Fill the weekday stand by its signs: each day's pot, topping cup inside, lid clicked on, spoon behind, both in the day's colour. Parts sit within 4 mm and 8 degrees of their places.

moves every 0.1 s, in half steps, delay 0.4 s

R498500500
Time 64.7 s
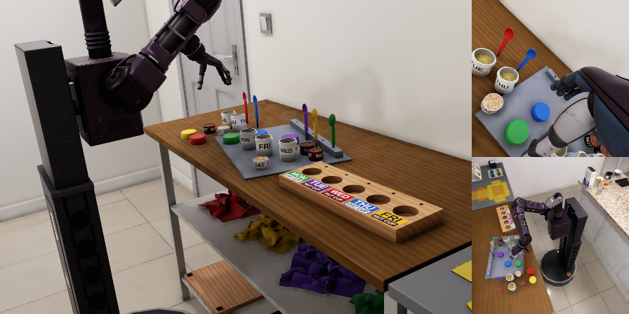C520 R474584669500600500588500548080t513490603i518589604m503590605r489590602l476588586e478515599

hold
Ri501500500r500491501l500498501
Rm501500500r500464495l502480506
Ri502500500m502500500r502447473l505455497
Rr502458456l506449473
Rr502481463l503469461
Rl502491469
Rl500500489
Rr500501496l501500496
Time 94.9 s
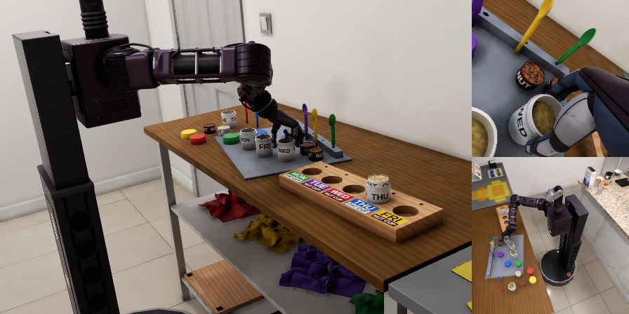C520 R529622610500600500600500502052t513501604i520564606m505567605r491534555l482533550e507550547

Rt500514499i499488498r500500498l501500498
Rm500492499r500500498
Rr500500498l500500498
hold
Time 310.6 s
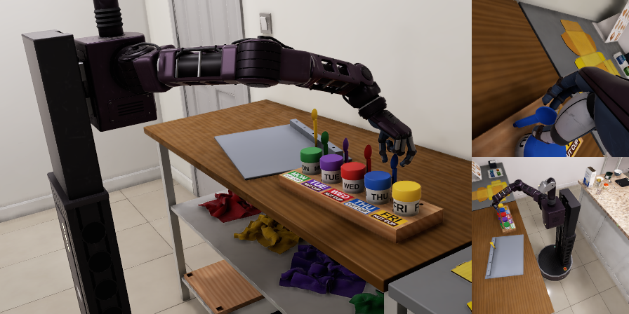C520 R584607522495600500582505443030t512518605i520561605m505560605r491534555l482533550e510542500

R500500516
R499500510
R497498506
hold
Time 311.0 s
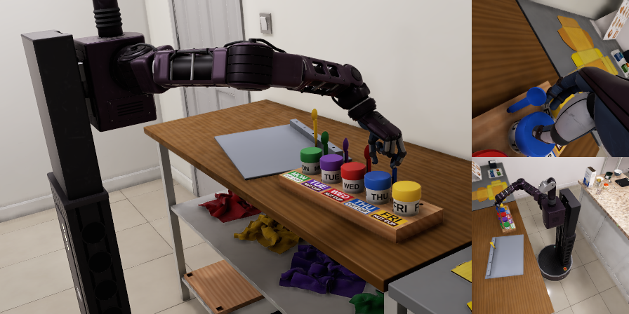C520 R577607520495600501582504443030t512518605i520561605m505560605r491534555l482533550e507542496

hold
R498494498
R499486496
R499468496
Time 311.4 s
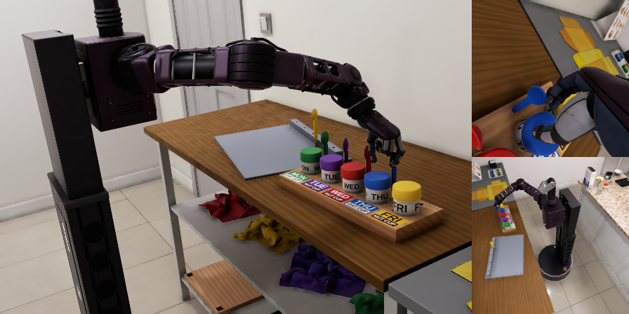C520 R577607522495600500582505443030t512518605i520561605m505560605r491534555l482533550e507542496

R500450500
R520454505
R539474508
R539490510
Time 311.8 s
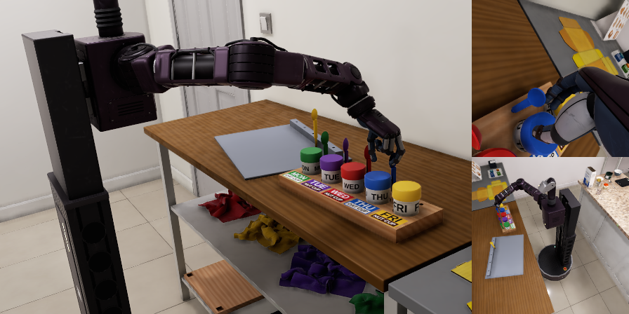C520 R578605521495600501582505443030t512518605i520561605m505560605r491534555l482533550e506541496

hold
R502498502500500500500
hold
hold
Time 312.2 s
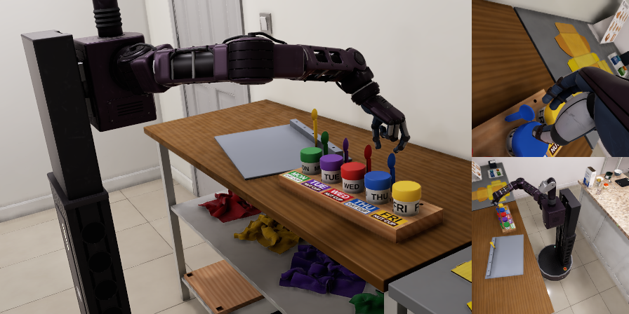C520 R583598522495600501582505443030t512518605i520561605m505560605r491534555l482533550e509539500

R498502502
R494506501
R474502500
R452494497
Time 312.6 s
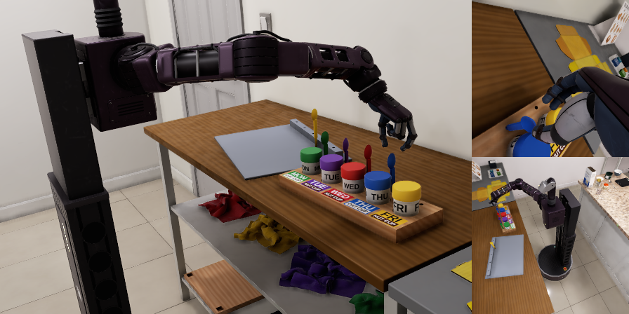C520 R584598522494600501582505443030t512518605i520561605m505560605r491534555l482533550e509539500

R440494497
R440504497
R460524500
R484536502e498504498
